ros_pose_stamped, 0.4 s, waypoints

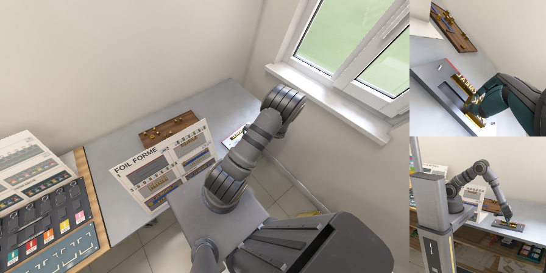R 246 -345 51, 13 1 -99, 98 11 14, 6, tips 13 25 105, 13 51 106, 6 36 56. Base. Head -34 58. Camera -4 118 766, 44 -30 -84, -57 -82 0
pose: {position: {x: 0.2465, y: -0.3446, z: 0.0510}, orientation: {x: 0.664, y: 0.745, z: 0.048, w: 0.047}}
gripper: {position: 0.0058}
thumb: {thumb_x: 0.0131, thumb_y: 0.0251, thumb_z: 0.1046}
index: {index_x: 0.0130, index_y: 0.0505, index_z: 0.1056}
middle: {middle_x: 0.0057, middle_y: 0.0365, middle_z: 0.0563}
base: {forward: 0.0000, left: 0.0000, turn_left: 0.000}
head: {pan: -0.602, tilt: 1.005}

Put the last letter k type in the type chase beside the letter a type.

pose: {position: {x: 0.2453, y: -0.3463, z: 0.0350}, orientation: {x: 0.661, y: 0.747, z: 0.049, w: 0.047}}
gripper: {position: 0.0000}
thumb: {thumb_x: 0.0142, thumb_y: 0.0319, thumb_z: 0.1031}
index: {index_x: 0.0142, index_y: 0.0438, index_z: 0.1039}
middle: {middle_x: 0.0056, middle_y: 0.0365, middle_z: 0.0562}
